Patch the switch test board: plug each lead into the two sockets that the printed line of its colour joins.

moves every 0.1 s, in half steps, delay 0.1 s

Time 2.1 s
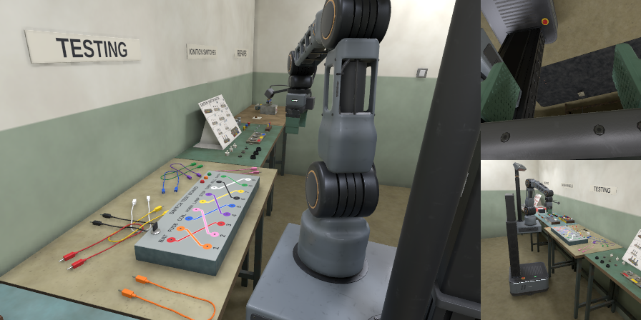C520 R542557475500600499539501592094e547485393

hold
R500504500
R500518500e500518500
R500534500e500536500
R500546500e500544500
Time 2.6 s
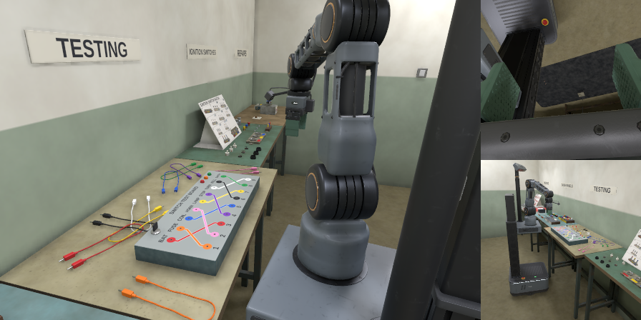C520 R542560475500600499539501592094e547486393

R500550500e500542502
R500548500e500542502
R500542500e500542500
R500540500e500542500
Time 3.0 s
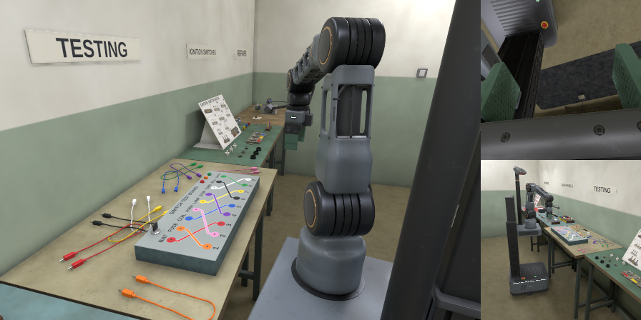C520 R542571475500600499539501592094e547498394

R500536500e500540498
R500526500e500540496
hold
hold
